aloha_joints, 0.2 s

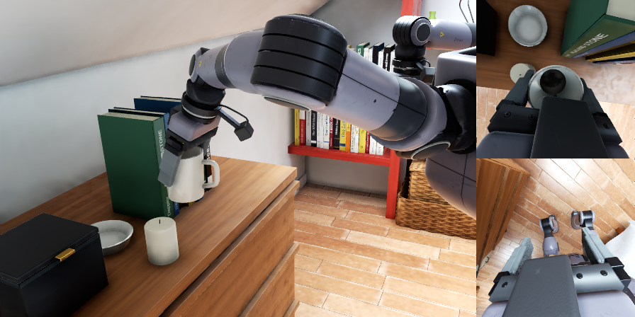R joints 99 -1 -80 93 -80 99 -85, 336 58 145, 0 0 -100, 0 -100 0, 94. L joints 46 127 -51 119 95 -62 49, 286 580 144, 31 28 -91, 69 -72 1, 79. Torso joints 273. Camera -493 690 455, 90 -26 -35, -29 -96 -5
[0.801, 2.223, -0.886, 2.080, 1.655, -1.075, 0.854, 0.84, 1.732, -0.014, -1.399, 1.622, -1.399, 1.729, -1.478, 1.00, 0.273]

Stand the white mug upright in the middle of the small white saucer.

[0.867, 2.275, -0.999, 1.971, 1.718, -1.050, 0.669, 0.74, 1.732, -0.015, -1.400, 1.622, -1.399, 1.729, -1.478, 1.00, 0.273]
